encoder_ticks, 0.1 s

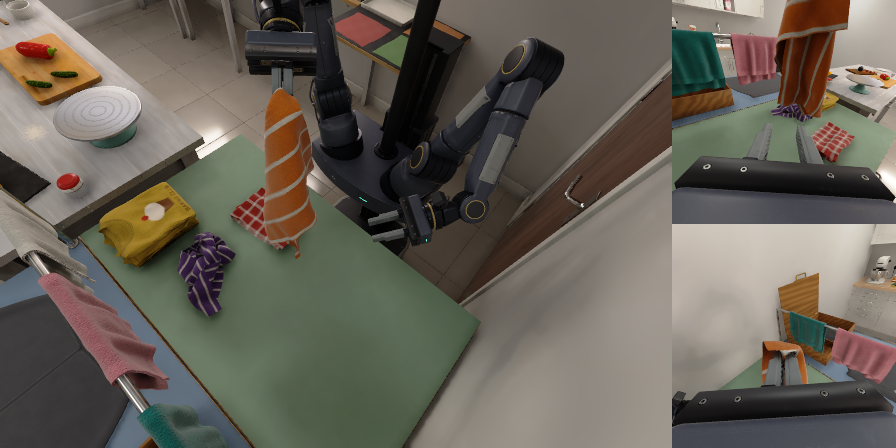R joints -53 12 -17 71 4 41 -17, 498 49 1404, 66 66 -34, 71 -71 0, 3. L joints 35 -10 1 134 77 57 -132, 393 223 1093, 74 -62 -28, -64 -77 0, 35. Torso joints 496. Base. Camera 773 366 1747, -43 -29 -86, -65 75 7
1441,2185,1856,2852,2088,2514,1855,3,2450,1940,2065,3574,2921,2693,546,35,496,0,0,2048

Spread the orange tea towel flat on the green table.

1441,2185,1856,2853,2088,2514,1854,6,2450,1940,2065,3574,2921,2694,546,35,496,0,0,2048
